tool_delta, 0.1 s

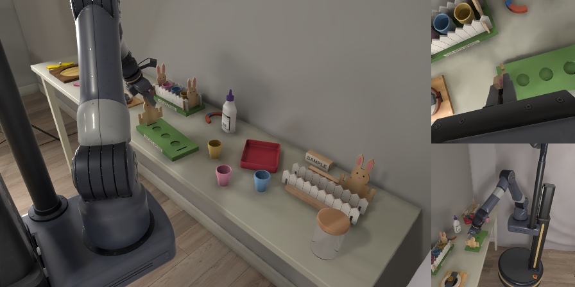R -230 547 1074, 35 89 29, 64 0 -77, 5. Base. Camera 1501, 1 56 83, 100 -2 0

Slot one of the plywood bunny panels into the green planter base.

R499500502499500500495
